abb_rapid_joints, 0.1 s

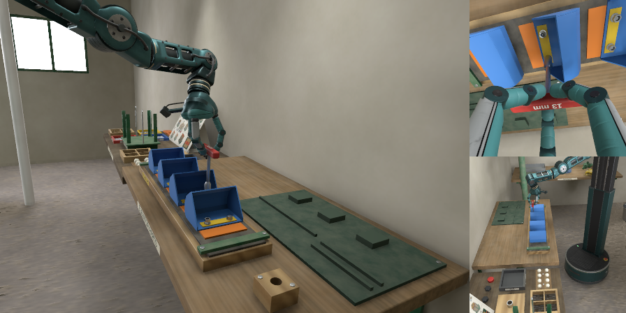R joints 27 59 27 -25 -113 -32, 533 -290 1040, 7 -12 -99, 100 6 6, 18, tips 0 -12 147, 10 6 148, -24 14 154. Torso joints 841. Base. Camera -225 -613 1242, 92 28 -26, 31 -95 4
MoveAbsJ [27.0,58.8,26.6,-24.8,-113.2,-31.9], vmax, fine, tool0;
g_MoveTo 18.0;
Set_thumb [0.0,-11.9,147.4];
Set_index [10.5,6.1,148.2];
Set_middle [-24.1,13.9,153.9];
Set_torso [841.4];
Set_base [0.0,0.0,0.0];

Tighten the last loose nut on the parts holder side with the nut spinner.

MoveAbsJ [27.1,59.9,24.4,-25.7,-111.5,-34.5], vmax, fine, tool0;
g_MoveTo 3.3;
Set_thumb [0.0,-12.3,148.1];
Set_index [4.3,4.1,144.2];
Set_middle [-2.4,1.2,143.8];
Set_base [0.1,0.0,0.0];
